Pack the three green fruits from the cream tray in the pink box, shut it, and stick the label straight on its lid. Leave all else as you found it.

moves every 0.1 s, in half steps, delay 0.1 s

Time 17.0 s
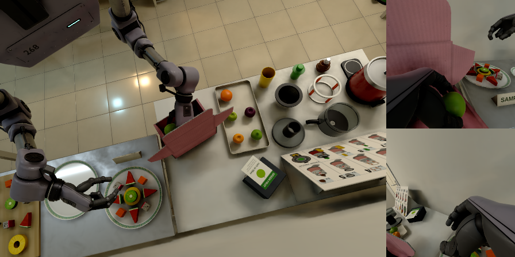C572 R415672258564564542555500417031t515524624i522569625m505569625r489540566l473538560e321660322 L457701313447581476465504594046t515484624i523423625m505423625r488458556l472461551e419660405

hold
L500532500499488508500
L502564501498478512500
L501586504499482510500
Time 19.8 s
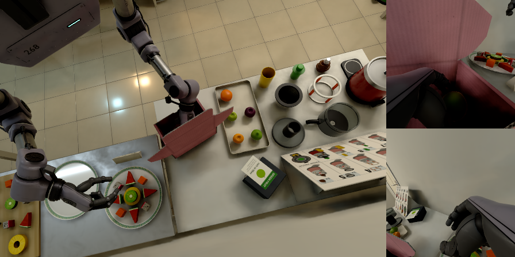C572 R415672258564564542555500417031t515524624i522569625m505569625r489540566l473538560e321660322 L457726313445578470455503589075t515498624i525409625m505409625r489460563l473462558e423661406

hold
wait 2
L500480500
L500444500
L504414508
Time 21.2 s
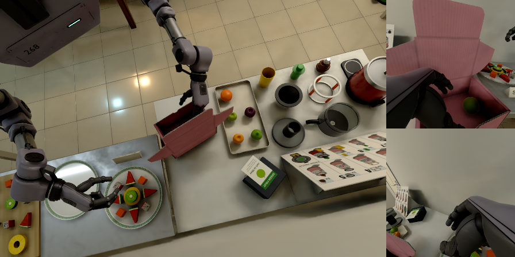C572 R415672258564564543555500417031t515524624i522569625m505569625r489540566l473538560e321660321 L474702335446578468452503588075t515498624i525409625m505408625r489460566l473463560e447648440

L601504551499490502500
L606506530500488500500
L613506509502488501500
L609506487502488501500
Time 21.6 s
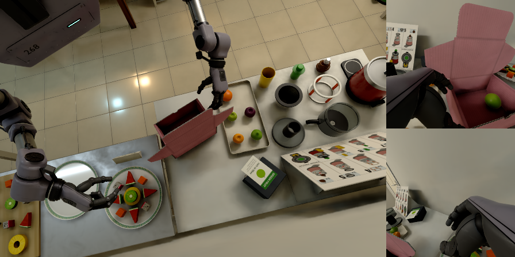C572 R415672258564564543555500417031t515524624i522569625m505569625r489540566l473538560e321660322 L495703346447577464446502584075t515498624i525409625m505408625r489460566l473463560e474631449

L610504470500490500500
L604504458500490500500
L601504448500490500500
L597504441502490501500
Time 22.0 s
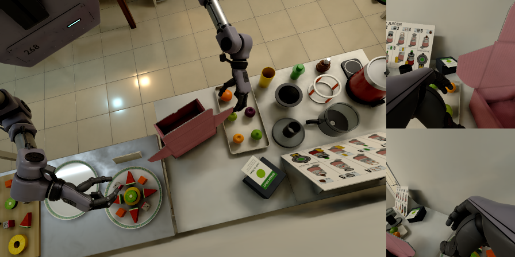C572 R415672258564564542555500417031t515524624i522569625m505569625r489540566l473538560e321660322 L517703341449577461440501580075t515498624i525409625m505408625r489460566l473463560e483634440

L593504433502492501500
L590506428501494498500
L584508422501496498500
L568526427
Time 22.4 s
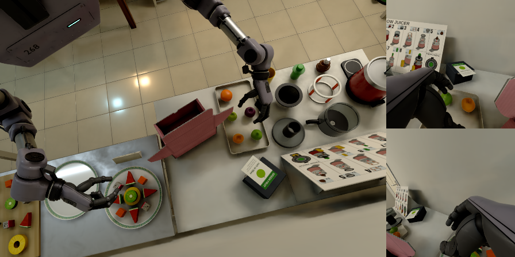C572 R415672258564564542555500417031t515524624i522569625m505569625r489540566l473538560e321660322 L537704328451576458435500576075t515498624i525409625m505408625r489460566l473463560e487645419

L542554440
L516560463
L503538484
hold
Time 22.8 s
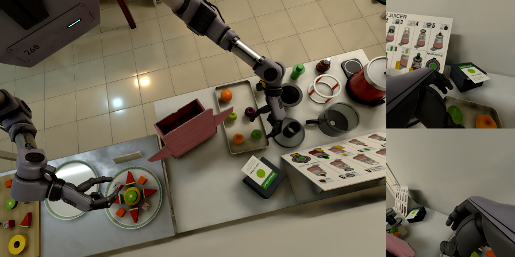C572 R415672258564564542555500417031t515524624i522569625m505569625r489540566l473538560e321660322 L546713315451576458435500576075t515498624i525409625m505408625r489460566l473463560e491649396

hold
hold
L495520496500496500500t500495500i500505500m500503500
L492540493500494500500t500493500i499506500m500505500
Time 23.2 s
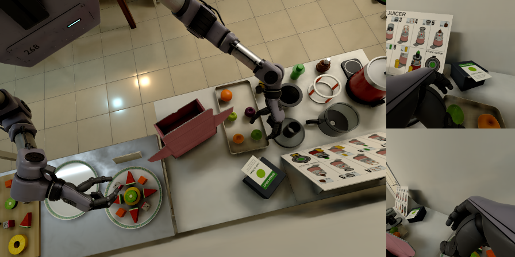C572 R415672258564564542555500417031t515524624i522569625m505569625r489540566l473538560e321660322 L547714315452577458435500576075t515498624i525409625m505408625r489460566l473463560e491649394

L490548493i499507500m500505500
L496538494501498498500t500494500i499506500m500505500
L497534497t500495500i499506500m500505500
L497528497t500495500i499505500m500505500
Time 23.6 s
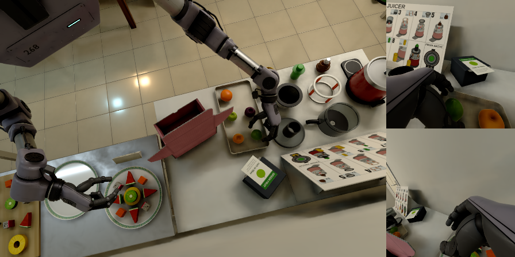C572 R415672258564564542555500417031t515524624i522569625m505569625r489540566l473538560e321660322 L545722314453577457433500574062t515491624i524416625m505414625r489460566l473463560e490650389

L497518497t500496500i500505500m500505500
Lt500496500i500505500m500505500
Lt500496500i500505500m500505500
Lt500496500i500504500m500505500
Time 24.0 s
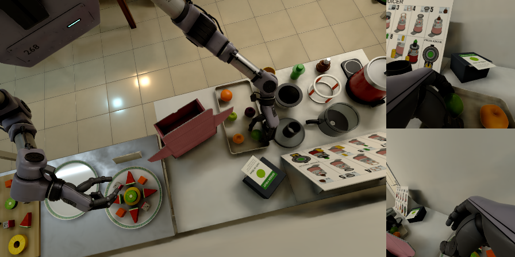C572 R415672258564564542555500417031t515524624i522569625m505569625r489540566l473538560e321660322 L545726313453577457432500574050t515486624i523423625m505420625r489460566l473463560e490649386

Lt500496500i500504500m500505500
Lt499500500i500501500m500505500
Lt500501500i500499500m500502500
Lt500495500i500501500
Lt501489499i500504500m500503499r500500498l500500498
